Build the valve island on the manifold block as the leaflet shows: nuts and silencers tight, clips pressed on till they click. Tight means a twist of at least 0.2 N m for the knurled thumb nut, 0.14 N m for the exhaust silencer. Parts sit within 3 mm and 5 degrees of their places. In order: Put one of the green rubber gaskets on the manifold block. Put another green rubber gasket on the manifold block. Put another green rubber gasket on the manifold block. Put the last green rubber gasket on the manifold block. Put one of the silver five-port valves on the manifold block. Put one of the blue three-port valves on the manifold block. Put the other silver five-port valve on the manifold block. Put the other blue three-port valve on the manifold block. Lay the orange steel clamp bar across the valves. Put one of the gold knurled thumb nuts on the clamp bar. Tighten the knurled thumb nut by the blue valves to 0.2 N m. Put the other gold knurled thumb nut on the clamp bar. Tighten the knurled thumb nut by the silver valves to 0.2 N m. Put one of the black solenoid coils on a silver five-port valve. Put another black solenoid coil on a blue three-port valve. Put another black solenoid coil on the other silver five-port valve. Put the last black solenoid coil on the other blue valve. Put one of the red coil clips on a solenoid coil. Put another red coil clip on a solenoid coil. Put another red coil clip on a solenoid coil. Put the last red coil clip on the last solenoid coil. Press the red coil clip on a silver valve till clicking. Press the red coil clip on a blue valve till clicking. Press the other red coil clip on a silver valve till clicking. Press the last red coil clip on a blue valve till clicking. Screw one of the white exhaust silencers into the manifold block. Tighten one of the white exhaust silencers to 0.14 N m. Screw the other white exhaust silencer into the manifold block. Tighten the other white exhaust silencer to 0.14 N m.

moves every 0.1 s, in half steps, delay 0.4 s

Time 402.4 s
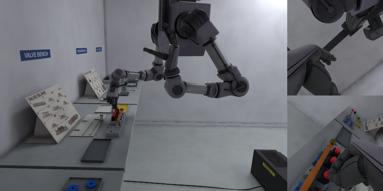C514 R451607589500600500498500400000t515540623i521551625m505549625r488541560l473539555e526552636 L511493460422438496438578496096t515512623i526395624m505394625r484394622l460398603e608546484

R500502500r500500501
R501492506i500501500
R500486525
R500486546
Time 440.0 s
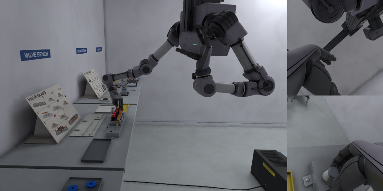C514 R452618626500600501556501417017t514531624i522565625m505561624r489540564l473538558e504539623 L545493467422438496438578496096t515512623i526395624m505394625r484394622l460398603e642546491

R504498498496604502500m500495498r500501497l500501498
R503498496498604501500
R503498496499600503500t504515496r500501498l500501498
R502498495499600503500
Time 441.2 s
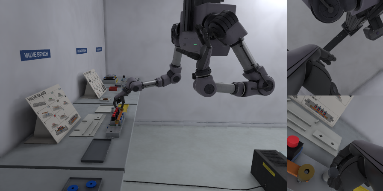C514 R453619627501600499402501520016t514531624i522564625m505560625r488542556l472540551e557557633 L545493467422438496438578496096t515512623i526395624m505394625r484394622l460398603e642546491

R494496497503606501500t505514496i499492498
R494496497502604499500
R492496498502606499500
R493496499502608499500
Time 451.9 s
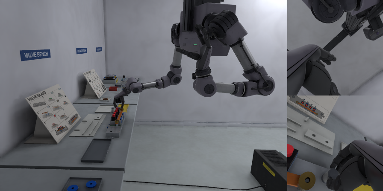C514 R453618626500600500404500528021t515527624i522565625m505562626r489540566l473537560e557558628 L545493467422438496438578496096t515512623i526395624m505394625r484394622l460398603e642546491

R500500500500550500500t503522493i499488496m500490496r500500497l500500498
R500500500502552499500t503525491i499486495m500489495r500500497l500500498
R500500500502552499500t504528490i499485495m500488494r500500497l500500498
R501500502500552500500r500500497l500500498
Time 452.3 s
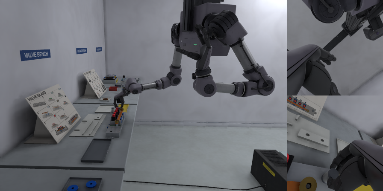C514 R453618626500600499411500546018t514529624i522563625m505561625r489540564l473537557e556559625 L545493467422438496438578496096t515512623i526395624m505394625r484394622l460398603e642546491

R501500502499552498500l500501498
R501500502501554497500r500501498l500501498
R501500502502552499500
R501500502502552499500m500489495r500501498l500501498
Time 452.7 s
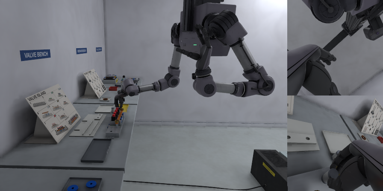C514 R453618626500600499435500576017t514530624i522562625m505561625r489540560l473537555e551561616 L545493467422438496438578496096t515512623i526395624m505394625r484394622l460398603e642546491

R501500502501552497500
R501500502501552497500
R501500502500552500500t505528489r500502499l500501499
R503500501500552500500
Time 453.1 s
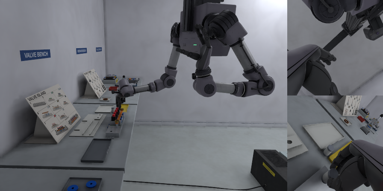C514 R453618627500600499471501596017t514530624i522562625m505560625r488541558l473538553e543561609 L545493467422438496438578496096t515512623i526395624m505394625r484394622l460398603e642546491

R503500501501550497500
R503500501501544497500
R503500501499534498500t509528489
R503500501500518500500
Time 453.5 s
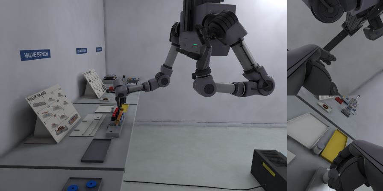C514 R453618627499600499511501599017t512530624i522562625m505561625r488542556l472540551e533558605 L545493467422438496438578496096t515512623i526395624m505394625r484394622l460398603e642546491

R504500500500506500500
Rt511529489
hold
Rt508522493i499489496m500491497
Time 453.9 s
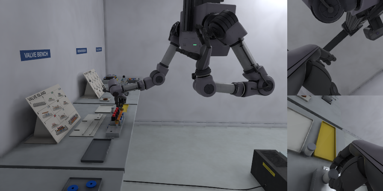C514 R453618627500600499539501592017t511530624i522561625m505561625r488543556l472540551e524555603 L545493467422438496438578496096t515512623i526395624m505394625r484394622l460398603e642546491

Rt502508498i500496499m500497499
Rt499500500i500501500m500501500
R502502499t499500500
R499502498500496500500t500500499i500501500m500501500
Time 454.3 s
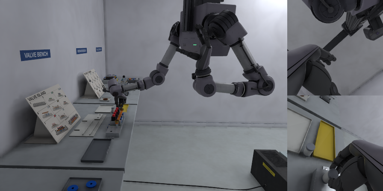C514 R453618627500600500540501592017t512529624i522562625m505561625r488543556l472540551e524555603 L545493467422438496438578496096t515512623i526395624m505394625r484394622l460398603e642546491

R499500498500484500500t500500499m500502500
R502500499500472500500t501497500i500502500m500504500
R500500500500468500500t502494500i501507500m500508500r500499503l500499502
R499500498500472500500t503494500i501509499m500508500r500499505l501498505
R499500498500484500500t503497500i501506499m500505500r500499505l501498507
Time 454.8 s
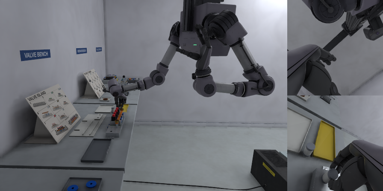C514 R453618626500600500537500593021t511528624i522564626m505562625r488543556l472540551e524555603 L545493467422438496438578496096t515512623i526395624m505394625r484394622l460398603e642546491

Ri500502500r500499506
Rr500499505l500500504
Rr500499504l500500502
Rt501501500i500499500m500499500r500499503
